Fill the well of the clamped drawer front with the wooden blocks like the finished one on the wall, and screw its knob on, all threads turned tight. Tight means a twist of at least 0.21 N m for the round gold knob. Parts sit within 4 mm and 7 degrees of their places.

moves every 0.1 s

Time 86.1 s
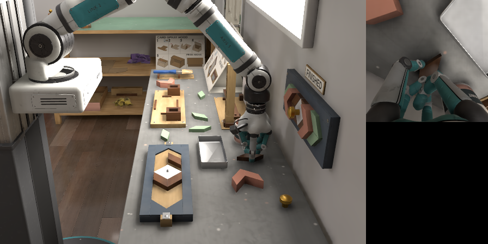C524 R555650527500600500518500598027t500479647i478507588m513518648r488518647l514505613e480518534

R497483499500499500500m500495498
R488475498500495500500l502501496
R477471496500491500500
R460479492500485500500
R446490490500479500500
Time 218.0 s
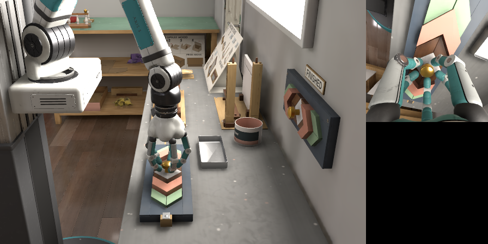C524 R490639496500600500589500455041t500472646i526491646m517523647r484523647l473492647e445488519

R499500500500448500500
R499499500500449500500
R499499500500449500500
R499499500500448500500
R499499500500448500500
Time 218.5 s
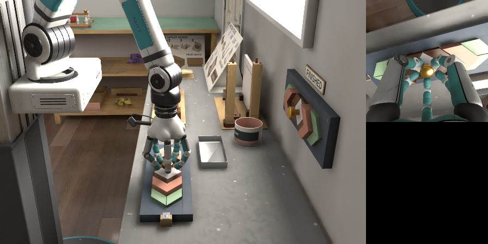C524 R490639496500600500588500548041t500472646i526491646m517523647r484523647l473492647e445488519

R499499500500448500500
R499500500500448500500
R499500500500448500500
R499499500500448500500
R499499500500448500500
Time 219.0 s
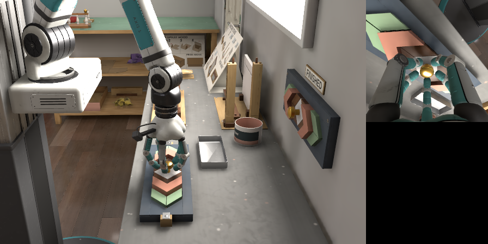C524 R490640496500600500510500599041t500472646i526491646m517523647r484523647l473492647e446488519

R499499500500449499500
R499499500500449499500
R499499500500448500500
R499499500500458500500
R499500500500478500500
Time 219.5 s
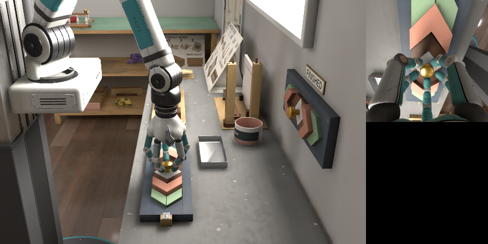C524 R490639496500600500428500569041t500472646i526491646m517523647r484523647l473492647e445488519

hold
hold
hold
R499499499500502499500t500502500i498501500m498497500r502497500l503501500
R499499499500503500500t500504500i496502500m497496500r503496500l505501500
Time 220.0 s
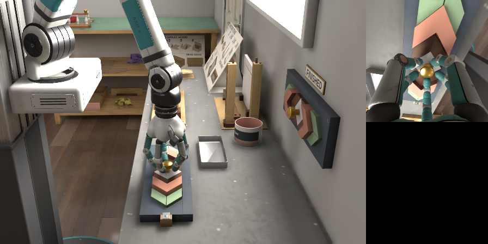C524 R490640496500600500425500566040t500472646i526491646m516522647r484523647l474492647e445488519

R499499500500505500500m497496500r503496500
R500499500500508500500t500504500i496501500m497496500r503495500l505501500
R499499500500519500500t500504500i495501500m497496500r503495500l505502500
R499499500500532500500t500504501m497495500r503495500l505502500
R499499500500543500500t500502500i495502500m500500499r500500499l501500499
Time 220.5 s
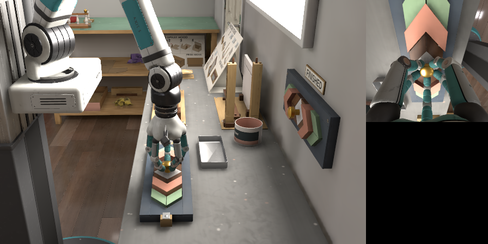C524 R490639496500600500441500581028t500477646i521493647m513518647r487518647l479493647e445488519

R499500500500549500500t500503499i495502498m496495497r503494497l506501497
R499500500500552500500t500507496i489504494m491490493r507488493l513503493
R499500500500552500500t500512493i483506489m488484489r511483489l519505489
R499500500500552500500i483506489m488485489r511483489l520506489
R499499499500553500500m488485490l519505490
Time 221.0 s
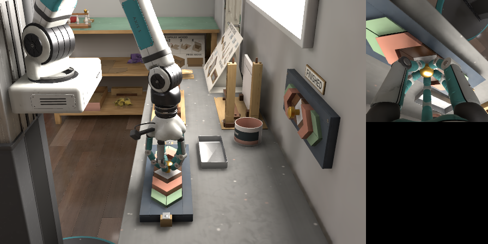C524 R490640496500600500538500592025t500479646i519493646m512516646r488517646l480494646e445488519

R499499499500553500500r511484490
R499499499500553500500
R499499499500552500500
R499499500500552500500
R499499500500553500500
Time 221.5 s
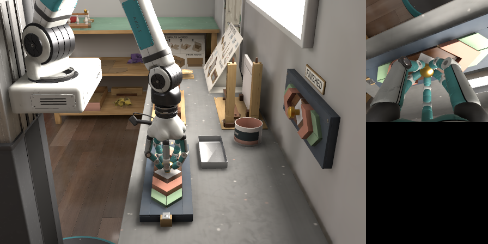C524 R490640496500600500598500520025t500479646i519493646m512516646r489517646l480494646e446488519

R499499500500553500500
R498499500500552500500
R498499500501552500500
R498499500501553500500
R498499500500553500500
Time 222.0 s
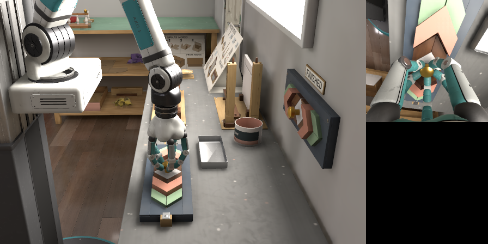C524 R490640496500600500571500429025t500479646i520493646m513516646r489517646l480494646e445488519

R499499500500551500500
R499499500500546500500i483508490m486487490r508484490l518504490
R499499500500541500500
R499499500500536500500t500512494i484510490m484489490r506483491l518501491
R499499500500532500500i485512490r505481490l519498490
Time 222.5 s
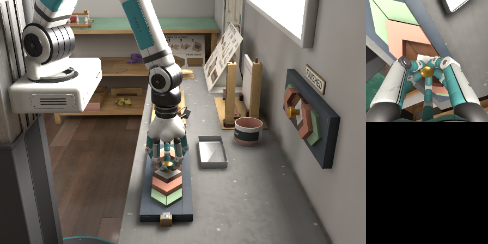C524 R490640496500600500498500400025t500479646i518490646m515514646r492519646l480498646e446488519

R499499500500528499500
R499499500500522499500i486514490m481491490r503480490l520495490
R499499500500513500500
Ri487516490m480493490r501478490l521492490
R499499500
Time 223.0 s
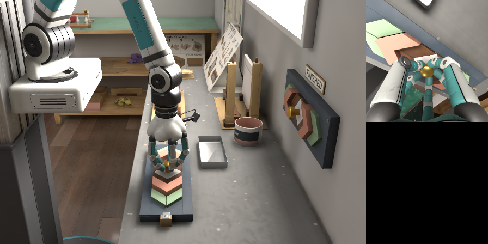C524 R490640496500600500467500406025t500479646i518490646m515514646r492519646l480497646e446488519

Ri487517490m480493490r500478490l521493490
R499499500500504500500
R499499500500513500500
R499499500500521500500
R499499500500524499500
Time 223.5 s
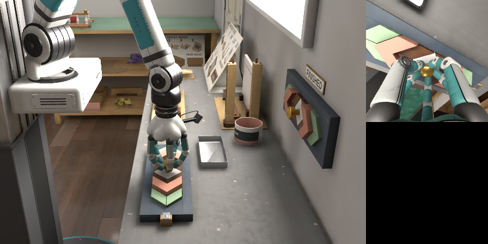C524 R490639496500600500453500412025t500479646i519492646m513515646r491518646l480495646e446488519

R499500500500522499500i487516490m481492490r501478490l521494489
R499500501500514500500i486511490m485491491r500479490
Rt501513493i485505492m486490492l521499489
Ri484502492m492487493r505483491l516505492
R500500500i483501492l513510493
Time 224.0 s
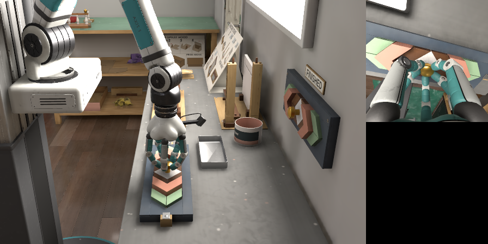C524 R490639496500600500437500422024t500479646i521500645m507519646r484512646l484487645e445488519

Rt500508496i489501495m495491495r506491495l509506496
Rt500502499i497500499m498498499r503499499l502501499
R500499500t500499500i500501500m499500500r502502500l500499499
Rt500499500i500500499m500500499r501502500
R500497500t500499500i501500499m500500499r501502500l500499499
R499491500t500499500m500500499l500499500
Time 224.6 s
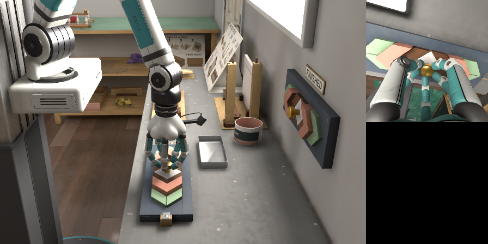C524 R490638496500600500436500423029t500477646i523499645m508520646r484515647l482486645e445488520

R498483500t500496500i503499500m502502499r499503499l497498500
R496471500t500492500i507495501m507506500r496509500l491500501
R491461499t500490500i509492501m510508501r494511500l487501501
R482457499t500488500i511491501m511509501r494512500l485502501
R475458500t500488501i511493501m510509501r494511501l486500501
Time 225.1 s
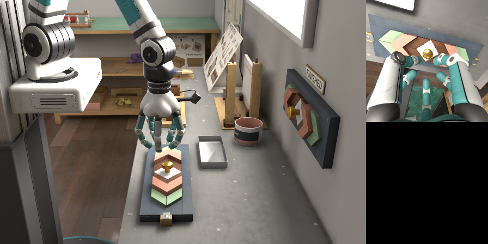C524 R484620496500600500436500423053t500464646i533491646m519528646r479527646l469487646e430480527

R473461500t500488500i512494500m509509500r494511500l487499500
R475467500t500489500i511495500m508509500r493510500l488498500
R482476499t500494500r495507500
R489485499t500497500
hold
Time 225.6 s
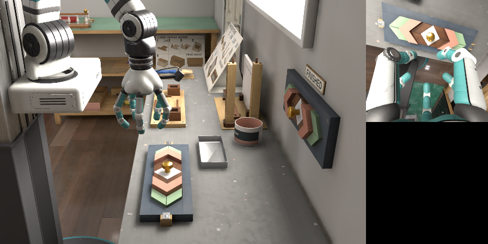C524 R475607496500600500436500423079t500452647i545485646m528538646r472538647l455485646e412475536

R499499500
hold
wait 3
R500500499
hold
hold
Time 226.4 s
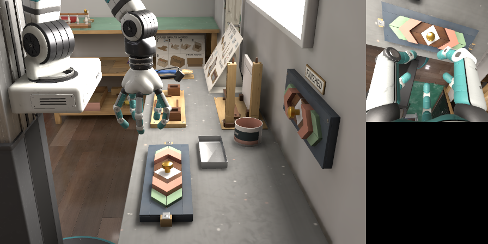C524 R475607496500600500436500423080t500452647i545485646m528539646r472538647l455485646e412475536

hold
hold
hold
hold
hold
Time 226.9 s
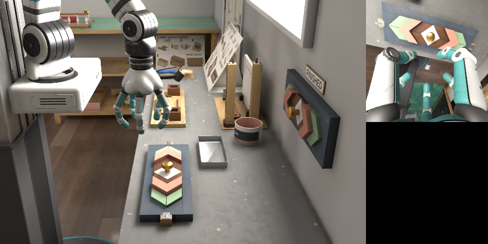C524 R475607496500600500436500423080t500452647i545485646m528539646r472538647l455485646e412475536

hold
